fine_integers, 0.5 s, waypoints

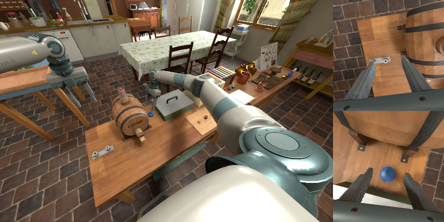R 730 -290 101, -4 31 -95, 99 10 -1, 73. L 701 59 343, 1 0 -100, -3 -100 0, 62. Base. Camera 124 -46 729, 57 -38 -73, -55 -83 0
72963,-29016,10082,-19354,-21344,-2967,7344,70129,5865,34322,-31385,526,-113,6168,0,0,0

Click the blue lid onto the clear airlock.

73096,-28683,1694,-20175,-21349,-2665,7344,70141,5880,34312,-31384,527,-107,6169,8,-5,-1
